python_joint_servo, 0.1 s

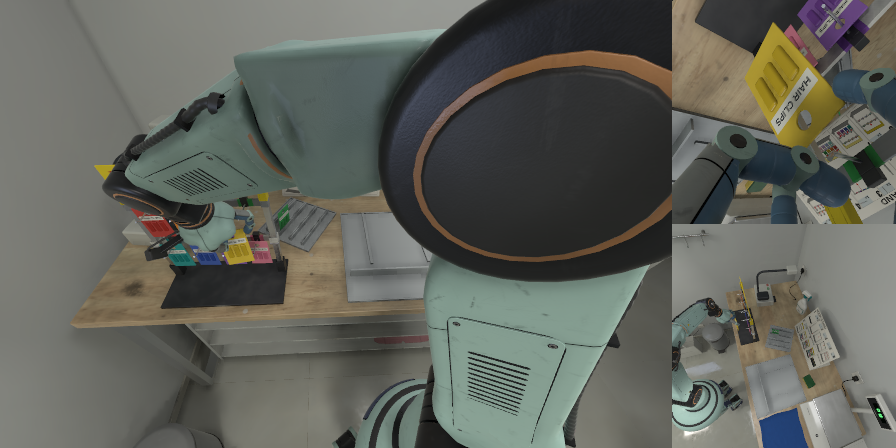R joints -32 6 105 -29 53 67, 453 180 279, 37 -17 -92, 86 -31 40, 59, tips 0 29 103, 36 21 147, -36 21 146. Torso joints 303. Base. Camera 39 167 678, 60 -37 -71, -52 -85 0
arm.servo_j([-0.564, 0.113, 1.834, -0.503, 0.931, 1.173])
arm.gripper.move(0.059)
arm.move_thumb(0.000, 0.029, 0.103)
arm.move_index(0.036, 0.021, 0.147)
arm.move_middle(-0.036, 0.021, 0.146)
torso.move(0.303)
base.move(0.000, 0.000, 0.000)

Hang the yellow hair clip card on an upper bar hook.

arm.servo_j([-0.629, 0.180, 1.746, -0.610, 0.954, 1.390])
arm.gripper.move(0.044)
arm.move_index(0.032, 0.020, 0.146)
arm.move_middle(-0.032, 0.021, 0.146)
